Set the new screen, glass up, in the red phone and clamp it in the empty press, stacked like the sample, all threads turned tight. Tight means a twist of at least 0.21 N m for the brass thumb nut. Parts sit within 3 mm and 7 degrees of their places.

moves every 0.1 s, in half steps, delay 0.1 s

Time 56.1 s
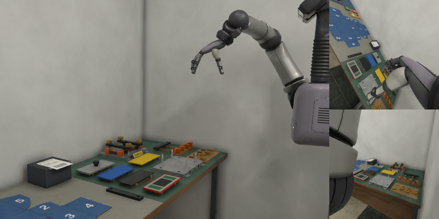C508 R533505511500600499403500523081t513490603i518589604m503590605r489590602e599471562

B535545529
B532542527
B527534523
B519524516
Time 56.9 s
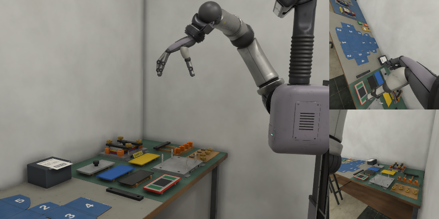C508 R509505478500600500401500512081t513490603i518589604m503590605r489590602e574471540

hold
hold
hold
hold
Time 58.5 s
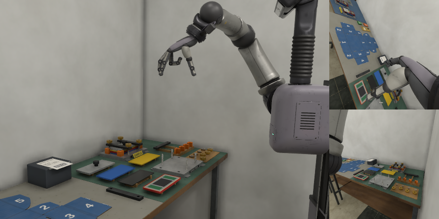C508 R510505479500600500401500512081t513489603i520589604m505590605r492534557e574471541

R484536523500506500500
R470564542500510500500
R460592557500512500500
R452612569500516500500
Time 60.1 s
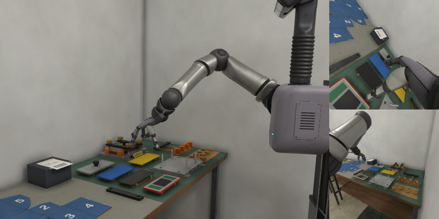C508 R482576520501600500409501542081t513489603i520589604m505590605r491534556e553495554

R463618556501512502500
R472592541501510502500
R480562529
R490532513
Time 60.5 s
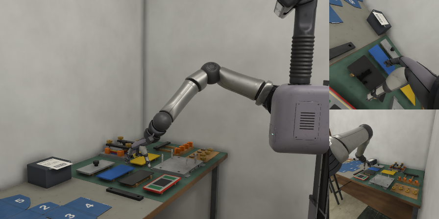C508 R475598530500600500413501549081t513489603i520589604m505590605r491534556e546510553

R498512505
hold
hold
hold
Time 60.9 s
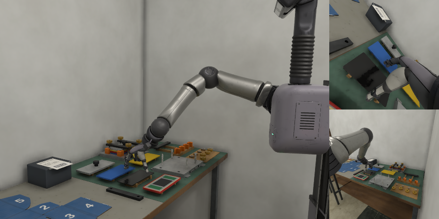C508 R474601531500600500413500550081t513489603i520589604m505590605r491534556e545511553

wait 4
R503496497
hold
hold
hold
R501506497
R501518497
R501530497502502499500
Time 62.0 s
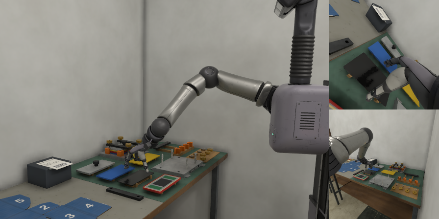C508 R474601531500600500413500550081t513489603i520589604m505590605r491534556e545511553

R499536498
R499532498
R501524497
hold
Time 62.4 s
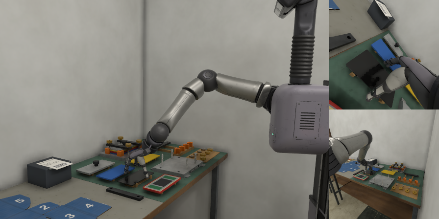C508 R474607531500600500414500550081t513489603i520589604m505590605r491534556e544515551

hold
hold
hold
Rt500505501i500492501m500495500
hold
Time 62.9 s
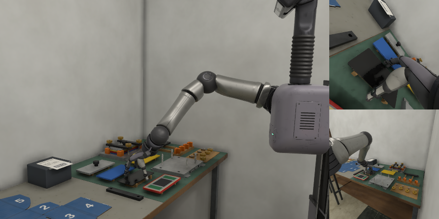C508 R474609531500600500414500550081t513490603i520589604m505589605r491534556e543516551

Ri500493501m500495500
Rt500506500i500495500m500495500
Rt500506500i500495500m500495500
Rt500506500m500495500
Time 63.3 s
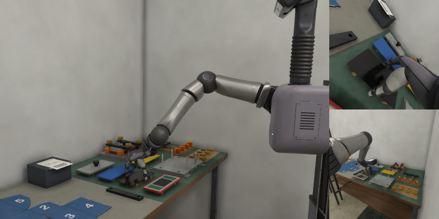C508 R474609531500600500414500550071t513497604i520579605m505582605r491534556e543516551

Rt500500501i500501500m500495500
Rm500495500
R502498499t500507501i500498500m500499500
Rt500513500i500495500m500499500r500500498
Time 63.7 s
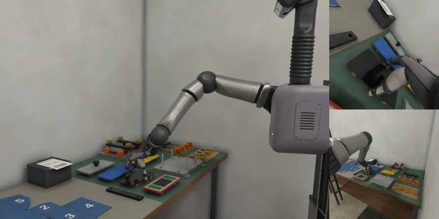C508 R474609531500600500414500550070t513496605i520579605m505578605r491534556e543516551

Rt500516500i500493500m500497500
Rt500513500i500493501m500494500r500500497
Rt501511501
Rr500500498
Rr500500498
hold
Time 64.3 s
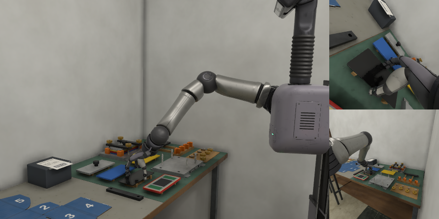C508 R474609531500600500414500550068t513499604i520579605m505580605r491534552e543516551

Rm500495500r500500498
hold
Rr500501498
R501492497
R503484497
R516472491r500501498
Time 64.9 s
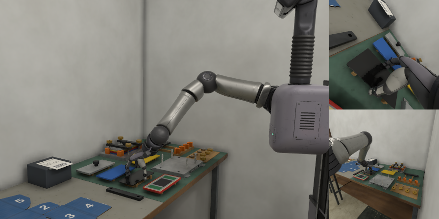C508 R474608531500600501414500550068t513499604i520579605m506579605r491535549e543516551

R536464482
R565464469
R590470456
R606480449
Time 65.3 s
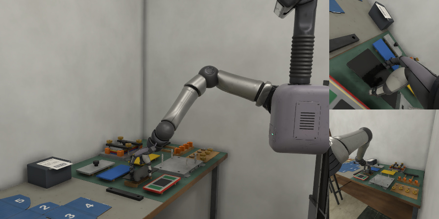C508 R481603528500600500414500550068t513499604i520579605m506579605r491536547e545511552

R608490448
R590496456
R565500469
R536502482
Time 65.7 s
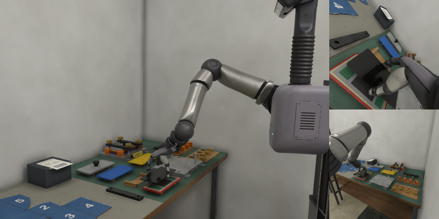C508 R499601519500600500414500550068t513499604i520579605m506579605r491536547e548503551

hold
hold
hold
R502498499
hold
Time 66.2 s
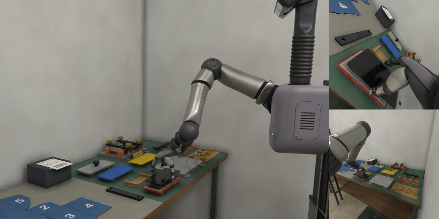C508 R500602518500600500414500550068t513499604i520579605m506579605r491536547e548503551

hold
R500502496
R497506493501498502500
R496512491
R495514489
R497514493
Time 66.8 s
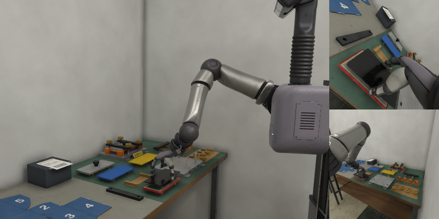C508 R500603517500600501413499550068t513499604i520579605m506579605r491536547e547505550

R499510494498500501500
R501506497
hold
hold
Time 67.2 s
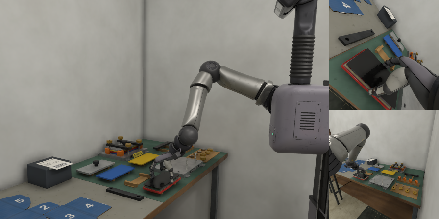C508 R499605517499600500413500550068t513499604i520579605m506579605r491536547e546506549

hold
Rt501509501i499495501m500496500
Rt500503500i500498500m500499500
Rt500499500i500501500m500501500
Rt500498500i500502500m500502500
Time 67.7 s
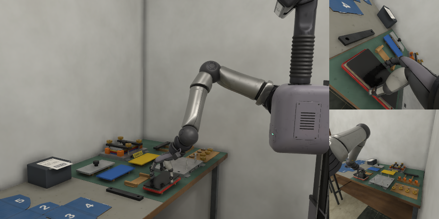C508 R499605517499600500413500550069t513498604i520579605m506580605r491536547e546506549

Rt500497500i500504500m500504500
Rt500496500i500504500m500505500
Rt500496500i500504500m500505500r500499504
Ri500503500
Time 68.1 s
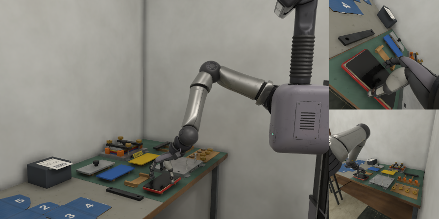C508 R499605517499600500413500550076t513495604i520583605m506584605r491536547e546506549

Rr500499505
Rr500499504
Rr500499504
hold
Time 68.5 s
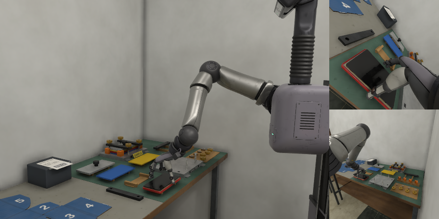C508 R499605517499600500413500550081t513492604i520587605m506587605r491534553e546506549

hold
R499500494
R499500487
R497500477
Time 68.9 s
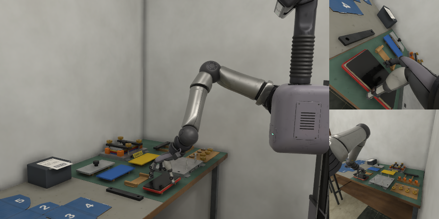C508 R499605516499600500413500550081t513492604i520586605m506587605r491534555e546506549

R497500473
R500500476
R503500483
R506500489
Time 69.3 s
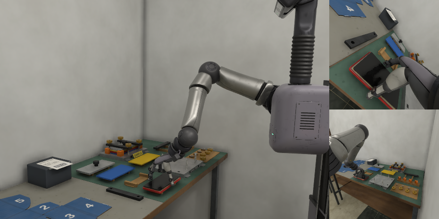C508 R499605513499600500413499550081t513492604i520586605m506587605r491534555e545507546

R506500493
R508500494
R507498495502500499500
R507498495
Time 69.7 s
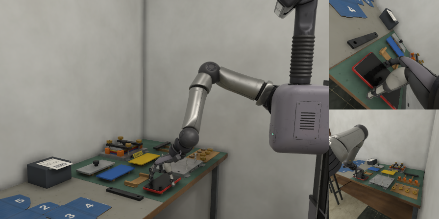C508 R500606512499600500413500550081t513492604i520587605m506587605r491534555e545507546

hold
hold
R504498498
R503494503
R508492512
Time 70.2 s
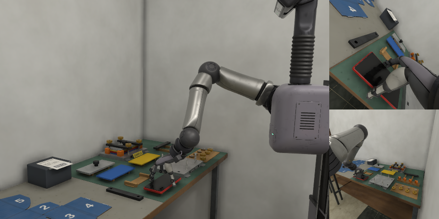C508 R500606511500600501413500550081t513492604i520587605m506587605r491534555e545506545

R523490531
R541492554
R560494572e532482567
R571498580
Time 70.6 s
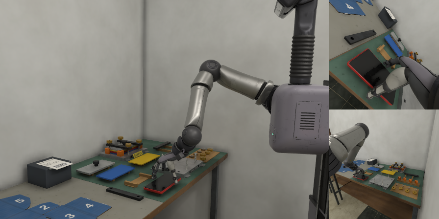C508 R504604517500600501413499550081t513492604i520587605m506587605r491534555e548504552

R571500582
R566502574
R549506552
R530508528
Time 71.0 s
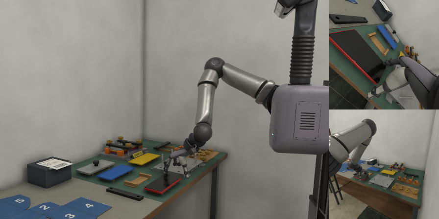C508 R516604531499600500413499550081t513492604i520587605m506587605r491534555e555502563

R514508507
R504504494
R499502487
R496500486
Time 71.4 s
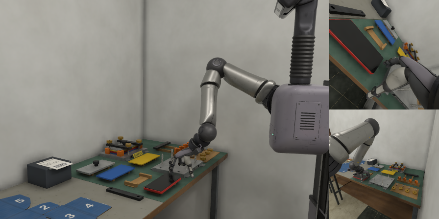C508 R519606533500600500413500550081t513492604i520587605m506587605r491534555e555502564

R497498488
R498498490
hold
hold
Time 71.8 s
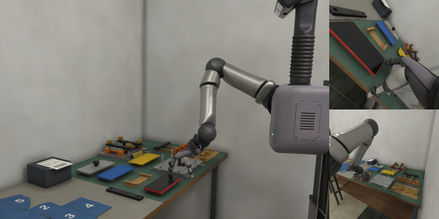C508 R518606531500600501413500550081t513492604i520587605m506587605r491534555e554502563

hold
hold
hold
R501486497
R501472497
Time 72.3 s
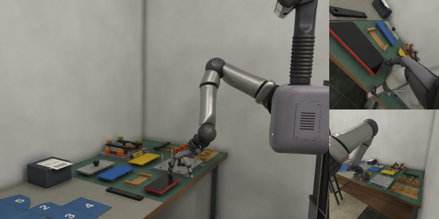C508 R518605531500600501413500550081t513492604i520587605m506587605r491534555e554502562

R501448497
R501434497
R501434497
R501448497
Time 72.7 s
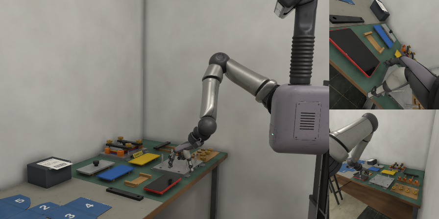C508 R518596531499600501413499550081t513492604i520587605m506587605r491534555e559495563

R501468497
hold
hold
hold
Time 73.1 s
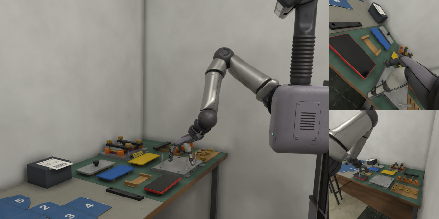C508 R518592531500600500413499550081t513492604i520587605m506587605r491534555e561492563

R502500499
hold
Rm500499500
Rt500499500i498501500m499486499
Rt500498499i495502499m498464487
Rt500498499i494502499m499454467
Ri495502499m501467461
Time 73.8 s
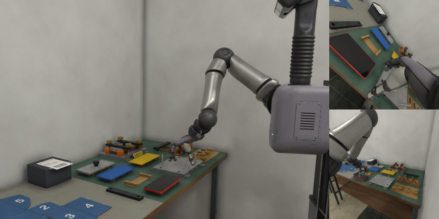C508 R518592531500600501413499550071t513491604i517587605m504561599r491534555e561492563

Rt500499500i497502499m501485471
hold
Rm500499495
Rm500500498
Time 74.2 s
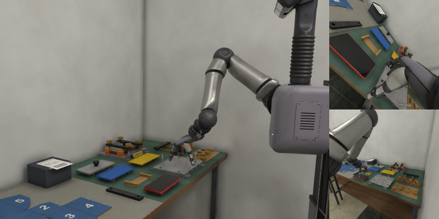C508 R518592531500600501413499550061t513490603i513589604m505536563r491534555e561492563

R501496506t500508501i500492501e506504515
R501494522t500511501i500488501e516504526
R501488552t500513501i500488501e539496544
R500484590t500512500i500487500
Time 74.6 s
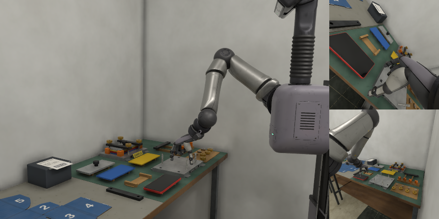C508 R518591534500600501413500550045t513500605i513578605m505537562r491534555e564492567

R501480620t500512500i500487500
R501482640t500512500i500489500
R503488650t500505500i500497500
R502494652500500500500t500501500i500498500
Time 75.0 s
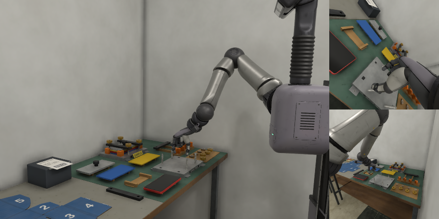C508 R518589557500600500413500550025t513513605i513565605m505537562r491534555e579491579

R502500652t500502500e577510545
R500506653500500500500t500500499i500498500
R501514655t500505499i500493499m500500499r500500499
R501520655t500501500i500498500m501500500r500500501
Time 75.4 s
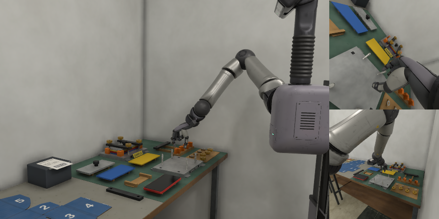C508 R518589580500600499413500549024t513513604i513564605m505537562r491534555e589492584

R500526649t500506500i500495500m500500499r500500499e499518513
R501530640t500500501i500503500m500500501r500500501e485526511
R501532620e476530511
R501526591e476526506
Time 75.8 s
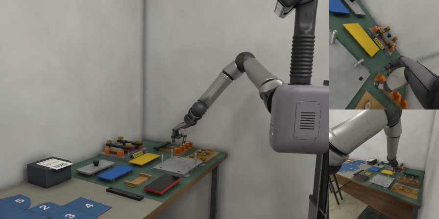C508 R518594605500600499413500549020t513517605i513561605m505537562r491534555e590495586

R501518556t500499500e483520505
R501508526e491512504
Re497506503
hold
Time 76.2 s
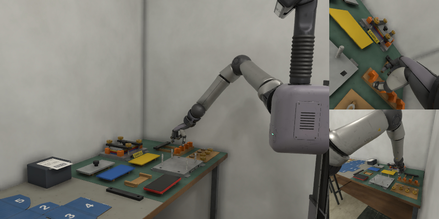C508 R519597615500600500413500549022t513515605i513563605m505537563r491534556e586498587

hold
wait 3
R499506498
R499516498
R500528500
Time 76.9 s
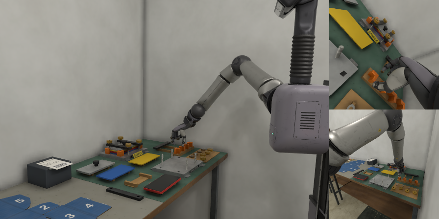C508 R518598615500600500413500550022t513515605i513563605m505537563r491534556e586499587

R500534500
R499530498
R499522498
hold
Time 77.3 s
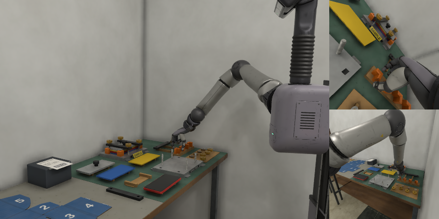C508 R518604615500600500413500550022t513515605i513563605m505537563r491534556e587504591

hold
R501500497
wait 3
Rt500506500i500496501
hold
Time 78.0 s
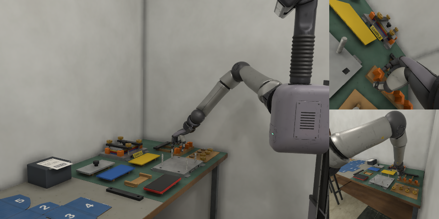C508 R518605615500600500413500550022t513515605i513563605m505537563r491534556e587505591

Rt500506500i500496500
Rt500505500i500494500
Rt500505500i500494500
Rt500505500i500495500
